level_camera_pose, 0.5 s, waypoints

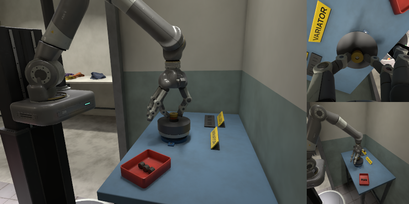R 71 246 742, 0 100 0, -98 0 -21, 30, tips 0 -29 176, 30 102 174, 0 24 178, -30 95 176. Base. Camera 361, -1 26 97, 100 4 0
R518561436500600500402500479030t500500500i500500500m500500500r500500500 B500500500

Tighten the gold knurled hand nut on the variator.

R518561435500600500402500480063t500483500i500516489m500517500r500521487
